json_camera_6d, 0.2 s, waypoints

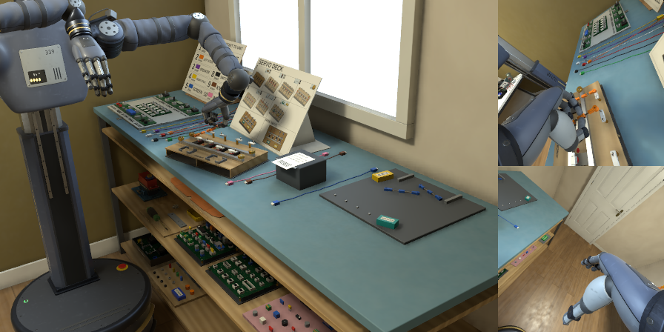R -401 -215 1496, 5 92 40, 53 31 -79, 96, tips 15 -12 123, 21 106 124, 4 106 125, -13 107 122, -28 104 102. L -113 -133 1961, 2 91 42, 86 20 -46, 0, tips 18 -36 107, 19 -55 107, 7 -44 65, -10 -42 57, -22 -41 52. Base. Camera 1544, -5 -92 -40
{"right": {"position": [-0.401, -0.215, 1.496], "rotation": [0.844, -0.249, 0.474, 0.534, 0.312, -0.786], "gripper": 0.096, "thumb": [0.015, -0.012, 0.123], "index": [0.021, 0.106, 0.124], "middle": [0.004, 0.106, 0.125], "ring": [-0.013, 0.107, 0.122], "little": [-0.028, 0.104, 0.102]}, "left": {"position": [-0.113, -0.133, 1.961], "rotation": [0.504, -0.376, 0.778, 0.864, 0.197, -0.464], "gripper": 0.000, "thumb": [0.018, -0.036, 0.107], "index": [0.019, -0.055, 0.107], "middle": [0.007, -0.044, 0.065], "ring": [-0.010, -0.042, 0.057], "little": [-0.022, -0.041, 0.052]}, "base": [0.000, 0.000, 0.000]}

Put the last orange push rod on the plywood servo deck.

{"right": {"position": [-0.401, -0.215, 1.496], "rotation": [0.844, -0.250, 0.474, 0.534, 0.312, -0.786], "gripper": 0.096, "thumb": [0.015, -0.012, 0.123], "index": [0.021, 0.106, 0.124], "middle": [0.004, 0.106, 0.125], "ring": [-0.013, 0.107, 0.122], "little": [-0.028, 0.104, 0.102]}, "left": {"position": [-0.124, -0.122, 1.969], "rotation": [0.639, -0.340, 0.689, 0.769, 0.265, -0.582], "gripper": 0.000, "thumb": [0.019, -0.039, 0.106], "index": [0.020, -0.051, 0.105], "middle": [0.007, -0.044, 0.065], "ring": [-0.011, -0.042, 0.057], "little": [-0.021, -0.041, 0.052]}, "base": [0.000, 0.000, 0.000]}
